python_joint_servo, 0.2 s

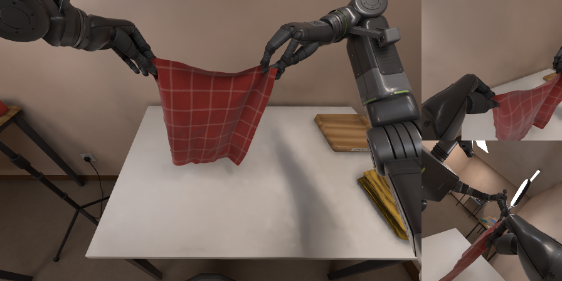R joints 84 26 -32 54 125 -108 -62, 509 -145 1158, -17 56 -81, -30 75 59, 0, tips 9 59 117, 20 37 120, 4 67 125, -13 52 122, -27 54 109. L joints 119 56 -88 109 88 -54 65, 512 134 1172, 12 -54 -84, -98 6 -17, 0, tips 15 -42 126, 21 -52 126, 4 -48 125, -12 -47 122, -27 -49 109. Torso joints 258. Base. Head 0 42. Camera 110 2 1348, 69 0 -72, 0 -100 0
right.servo_j([1.467, 0.448, -0.551, 0.940, 2.188, -1.886, -1.082])
right.gripper.move(0.000)
right.move_thumb(0.009, 0.059, 0.117)
right.move_index(0.020, 0.037, 0.120)
right.move_middle(0.004, 0.067, 0.125)
right.move_ring(-0.013, 0.052, 0.122)
right.move_little(-0.027, 0.054, 0.109)
left.servo_j([2.074, 0.979, -1.544, 1.901, 1.543, -0.951, 1.140])
left.gripper.move(0.000)
left.move_thumb(0.015, -0.042, 0.126)
left.move_index(0.021, -0.052, 0.126)
left.move_middle(0.004, -0.048, 0.125)
left.move_ring(-0.012, -0.047, 0.122)
left.move_little(-0.027, -0.049, 0.109)
torso.move(0.258)
base.move(0.000, 0.000, 0.000)
head.move(0.000, 0.732)

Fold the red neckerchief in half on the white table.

right.servo_j([1.467, 0.448, -0.551, 0.943, 2.188, -1.885, -1.080])
right.move_thumb(0.020, 0.080, 0.103)
right.move_index(0.018, 0.027, 0.114)
right.move_middle(0.004, 0.057, 0.121)
left.servo_j([2.074, 0.980, -1.544, 1.902, 1.543, -0.951, 1.140])
left.move_thumb(0.017, -0.065, 0.116)
left.move_index(0.020, -0.037, 0.120)
left.move_middle(0.005, -0.042, 0.123)
head.move(-0.003, 0.731)
